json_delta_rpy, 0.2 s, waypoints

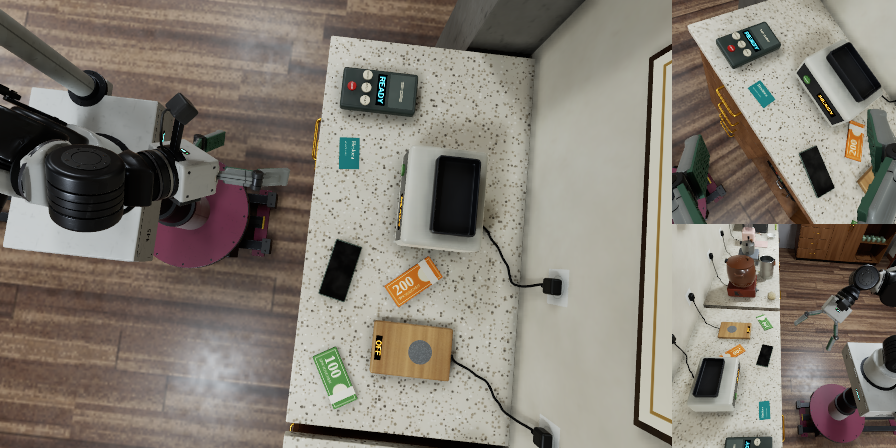R 455 14 418, 56 40 -72, 81 -43 39, 126. Base. Camera 592 -135 1039, 1 9 -100, 99 11 1

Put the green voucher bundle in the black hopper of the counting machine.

{"arm": {"position": {"x": 0.0, "y": 0.0, "z": -29.0}}, "base": {"forward": -0.1, "left": 0.0, "turn_left": 0.0}}
